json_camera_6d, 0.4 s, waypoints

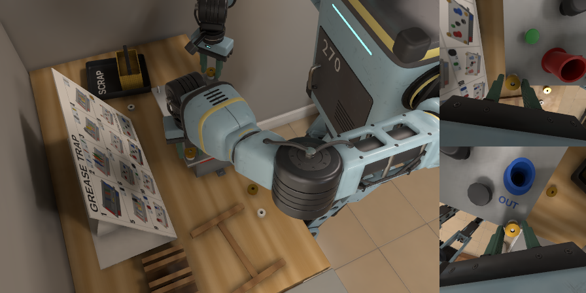R -26 -228 1052, -5 58 81, -89 -40 23, 37. L -74 12 877, -4 58 81, 98 -15 15, 37. Base. Camera 1705, 5 -58 -81
{"right": {"position": [-0.026, -0.228, 1.052], "rotation": [-0.457, 0.711, -0.535, -0.888, -0.395, 0.233], "gripper": 0.037}, "left": {"position": [-0.074, 0.012, 0.877], "rotation": [-0.208, -0.800, 0.563, 0.977, -0.147, 0.152], "gripper": 0.037}, "base": [0.000, 0.000, 0.000]}

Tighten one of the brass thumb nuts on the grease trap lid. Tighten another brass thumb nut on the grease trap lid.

{"right": {"position": [-0.026, -0.228, 1.052], "rotation": [-0.896, 0.335, -0.290, -0.441, -0.740, 0.507], "gripper": 0.023}, "left": {"position": [-0.074, 0.012, 0.877], "rotation": [0.407, -0.731, 0.548, 0.912, 0.351, -0.210], "gripper": 0.023}, "base": [0.000, 0.000, 0.000]}
